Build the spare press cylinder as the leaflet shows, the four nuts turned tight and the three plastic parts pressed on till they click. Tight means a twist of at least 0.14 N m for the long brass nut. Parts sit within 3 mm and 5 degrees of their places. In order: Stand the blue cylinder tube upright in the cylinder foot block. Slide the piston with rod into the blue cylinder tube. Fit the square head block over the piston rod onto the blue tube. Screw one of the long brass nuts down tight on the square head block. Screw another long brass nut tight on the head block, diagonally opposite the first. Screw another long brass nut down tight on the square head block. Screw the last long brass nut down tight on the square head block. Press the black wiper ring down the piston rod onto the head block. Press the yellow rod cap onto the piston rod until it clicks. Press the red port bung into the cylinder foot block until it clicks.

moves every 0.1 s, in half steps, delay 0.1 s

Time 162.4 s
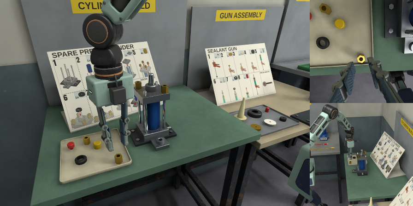C526 R473581357500600500582500557031e538452345

hold
R500502500
R500516500
R500530500
R500540500
R500540500
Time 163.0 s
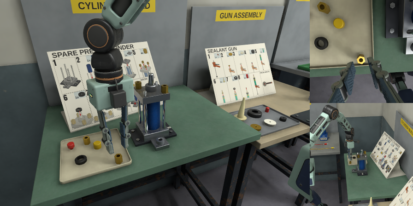C526 R473585357500600499582500557031e536455346

R500534500
R500526500
R500512500
hold
R500500500
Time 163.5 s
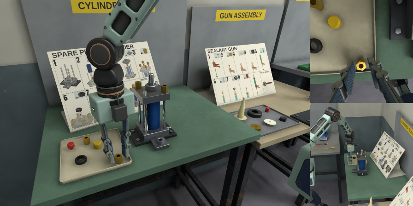C526 R473592357500600499582500557031e533459347

R500500500500500500482
hold
hold
hold
hold
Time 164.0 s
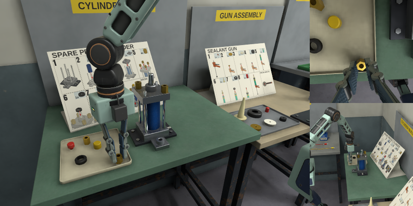C526 R473592357500600499582500557018e533459347

R500500500500498500493
hold
R500500500500500500500
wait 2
R500474500500506500500
R500444500500510500500
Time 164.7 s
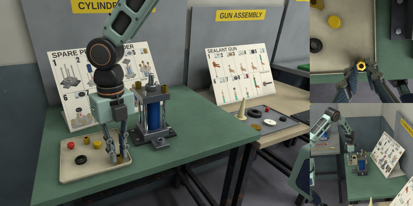C526 R473591357500600499582500557018e534457347

R501416501500514500500
R504404504500518500500
R510400513499520499500e542452480
R518404525499522499500
R530414541499522499500
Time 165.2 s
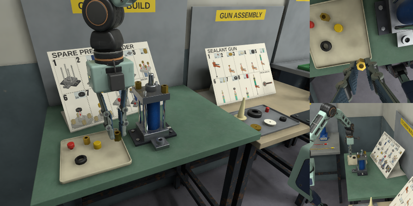C526 R475567359499600499590501543018e545444342

R541422555500520500500
R546432561500518500500
R549436564500520497500
R548438565500520497500
R543444561500518500500
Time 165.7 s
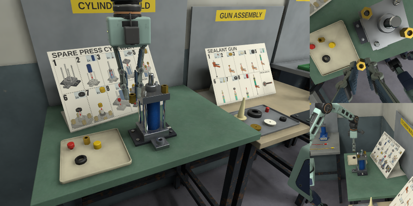C526 R486547374500600499597500525018e558436342

R531478542500516500500
R516516520501512499500
R503522506
R500508500
R500500500500500500500
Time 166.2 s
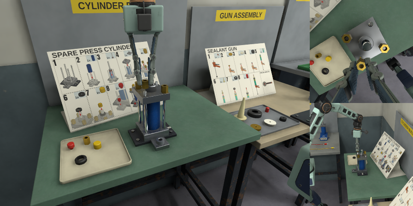C526 R492545382500600500599500514018e560435344

hold
hold
R500504500
R500508500
R500512500
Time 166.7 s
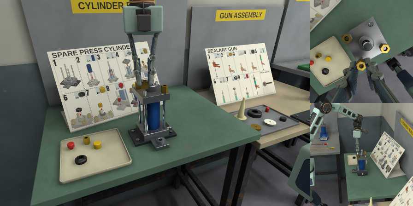C526 R492546382500600500599500514018e560436344

R500512500
R500512500
R500510500
R500510500
R500508500
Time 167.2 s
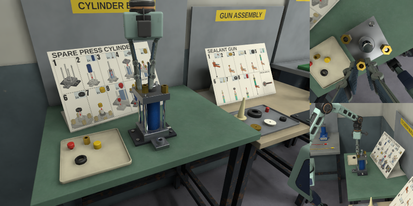C526 R492549382500600500599500514018e559436345

hold
hold
R500500500500546500500
R500500500500592500500
R500500500500606500500e484496474
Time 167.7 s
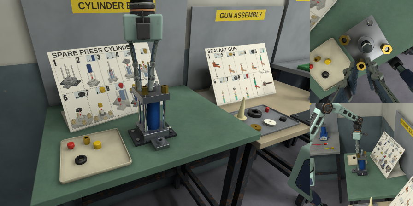C526 R492549382500600500599500490018e558436343

R500500500500606500500
R500500500500608500500
R500500500500606500500
R500500500500608500500
R500500500500608500500
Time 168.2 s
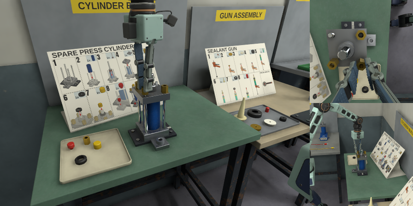C526 R492550382499600500543500410018e554436337

R500500500501608499500
R500500500501608499500e482504473
R500500500500606500500
R500500500501608499500
R500500500501606499500
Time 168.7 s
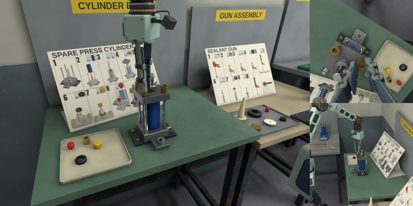C526 R492550382500600500445500417018e549437331

R500500500501606501500
R500500500503610500500
R500500500501610499500e477510472
R500500500500608500500
R500500500500608500500
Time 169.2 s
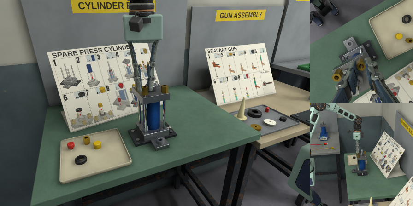C526 R492550382501600500400501504018e544439325

R500500500500608500500
R500500500500610500500
R500500500500608500500e477516472
R500500500501608499500
R500500500501608499500
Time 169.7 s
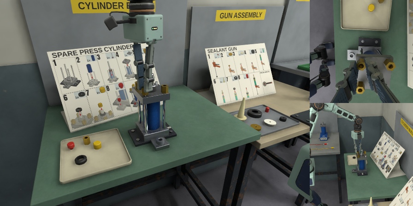C526 R492550382501600500451501587018e539443319

R500500500501610499500
R500500500501608499500
R500500500501608499500
R500500500501606499500e474524472
R500500500503600500500
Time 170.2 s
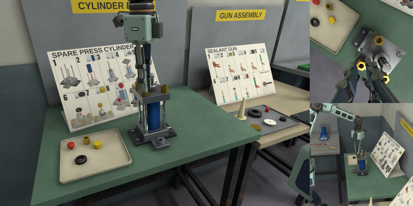C526 R492550382500600499550500586018e532448312

R500500500501560499500
R500500500501522499500
hold
hold
R500500500499500501510
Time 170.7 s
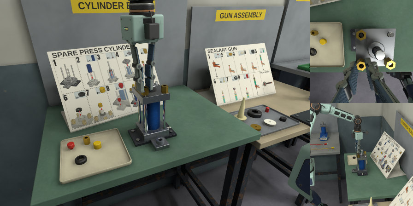C526 R492550382500600500579500561018e531450310

R500500500499500501507
hold
hold
R500498500500498500500
R500488500500488500500
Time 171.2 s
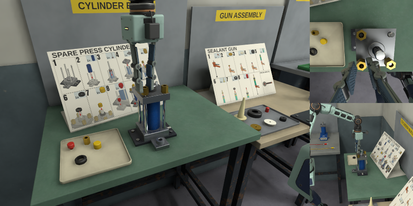C526 R492550382500600499579501562025e531450311

R500476500500472500500
R501482501500438500500
R500494500500406500500
R500500500500392500500e521482519
R500500500500390500500
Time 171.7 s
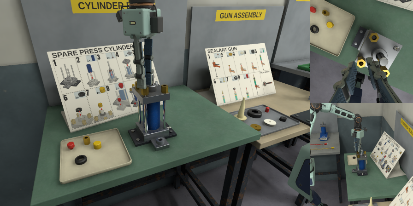C526 R492546382500600499525501597025e536445314

R500500500500388500500
R500498500500390500500
R500500500500390500500
R500500500500392500500
R500500500500390500500
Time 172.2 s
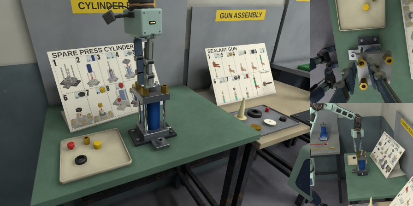C526 R492546382501600500428500570025e542440321

R500500500500390500500e518490519
R500500500499390501500
R500500500499390499500
R501498501500392500500
R500500500500390500500
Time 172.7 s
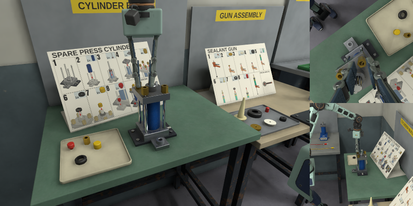C526 R492546382500600501404501473025e548437327

R500500500500388500500
R500500500500390500500
R501500499499392499500e512496516
R500500500499390499500
R499500499500390500500
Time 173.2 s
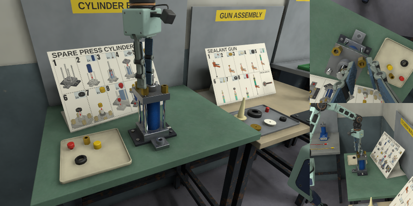C526 R492546382500600501476501403025e552436333

R500500500499392501500
R500500500500390500500
R500500500500390500500
R500500500500392500500
R501502501500394500500e508500517
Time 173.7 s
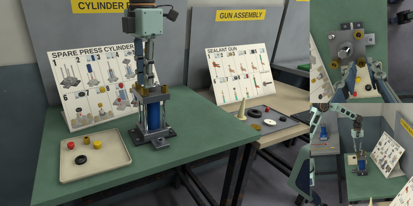C526 R492546382499600500571501430025e557435338

R500514500500422500500
R499526499500456500500
R500520500500482500500
hold
R500498500500500500500
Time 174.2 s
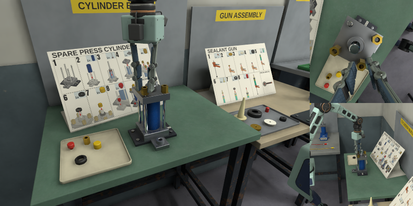C526 R492550382499600500593501463025e556436341

R500500500500500500488
R500500500
hold
hold
hold
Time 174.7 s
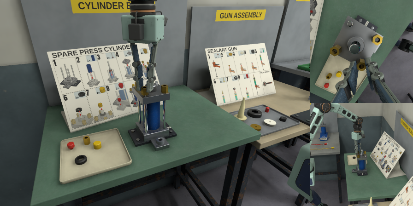C526 R492550382499600500593501463018e556436341

R501500499500500500493
R500500500500508500500
R500500500500546500504
R500500500500584500500
R500500500500602500500
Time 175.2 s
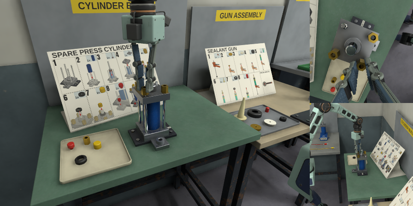C526 R492550382499600500576500435018e555436339

R500500500500606500500
R500500500500606500500
R500500500500606500500e484504474
R500500500500606500500
R500500500500604500500
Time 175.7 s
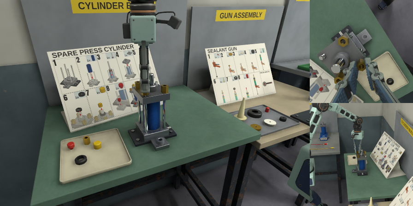C526 R492550382500600500485500401018e551437333

R499500501500606500500
R499500501500606500500
R499500501500606500500
R500500503500604500500e480506472
R500500503500604500500
